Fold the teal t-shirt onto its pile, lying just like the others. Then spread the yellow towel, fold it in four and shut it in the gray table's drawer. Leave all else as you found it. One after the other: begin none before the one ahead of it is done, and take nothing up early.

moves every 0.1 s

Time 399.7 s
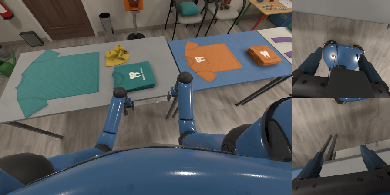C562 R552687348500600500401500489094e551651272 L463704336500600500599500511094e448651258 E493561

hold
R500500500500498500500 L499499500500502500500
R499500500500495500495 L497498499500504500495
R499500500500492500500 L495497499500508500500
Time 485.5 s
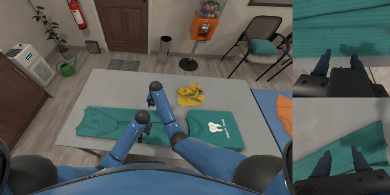C556 R514693359500600500593500464052e538645284 L496693312500600500594500465052e446654251 E500556

B490448531
B490447531
B490447531
B490448531
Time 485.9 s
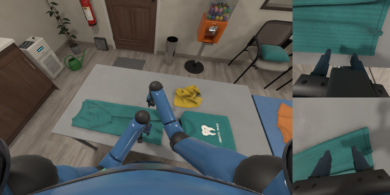C556 R514693359500600500593500464052e537645284 L495693312500600500594500465052e445654252 E500556

B490450530
B491453528
B492456526
B492461523
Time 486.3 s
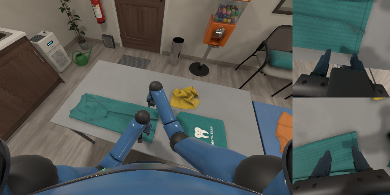C556 R514693359500600500593500464052e538645284 L495693312500600500594500465052e446654251 E500556

B493466520
B494472516
B496479513
B497486509
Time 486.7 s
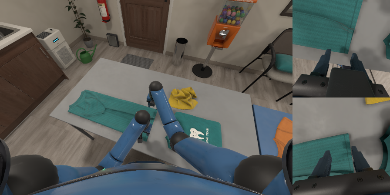C556 R513693359500600500593500463052e538645284 L495693312500600500594500465052e447654251 E500556

B498493504
hold
hold
R499502500 L499502500
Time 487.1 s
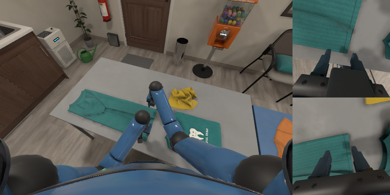C556 R514693359500600500593500464052e540645284 L496693312500600500594500465052e449654250 E500556

R500504500 L500504500
R500507500 L500507499
R500509500500499500500 L500509499
R499510500 L499510500
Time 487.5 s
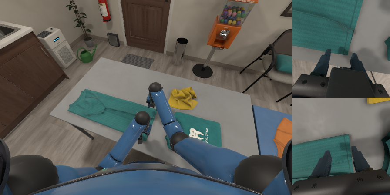C556 R514697359500600500593500464052e539645284 L495697312500600500594500465052e448654249 E500556

R498511500 L498511500
R498511500 L498512500
R498511500500499500500 L498511499
R499512500 L499511499
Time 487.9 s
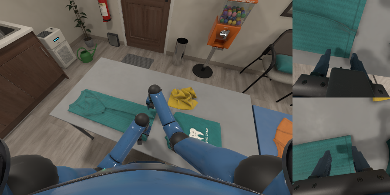C556 R513702359500600500594500465052e540645283 L495702311500600500594500465052e447654248 E500556

R499511500 L499511500
R499511500500499500500 L499511500
R499511500 L499512499500499500500
R499512500 L499512500
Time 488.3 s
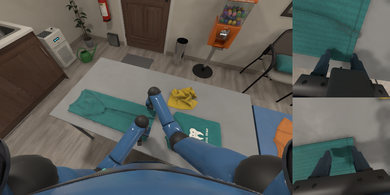C556 R512707359500600500594500466052e539645284 L494708311500600500594500466052e447654248 E500556

R499512500 L500511500
R500510500 L500510500
R501509500 L500509500
R500507500 L500507500500500500497
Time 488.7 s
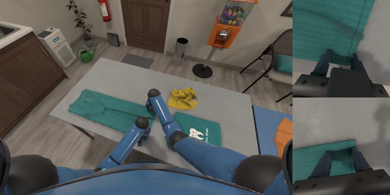C556 R512712359500600500594500466052e539644284 L494712312500600500594500466052e446654247 E500556

R500505500 L500505500500500500509
hold
R500503500
hold
L500503500
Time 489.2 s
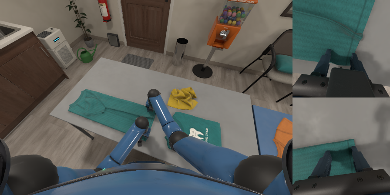C556 R512712360501600500594500466052e539644285 L494712312500600500594500466051e446654248 E500556

hold
hold
R499503500500500500493 L498503500500500500494
R497503501500500500490 L497503501500500500490
R496503501500500501490 L496503501500500500490
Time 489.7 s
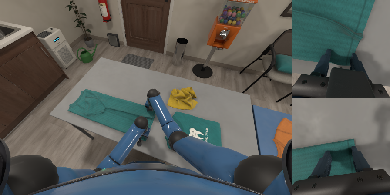C556 R511712360501600500594500466052e538644285 L493712312500600500594500466051e446654248 E500556

R496503501500500501490 L495503501500500500490
R496503501 L495503501
R496503501499500500490 L495503501499500500490
R496503501499500500490 L495503501499500501490
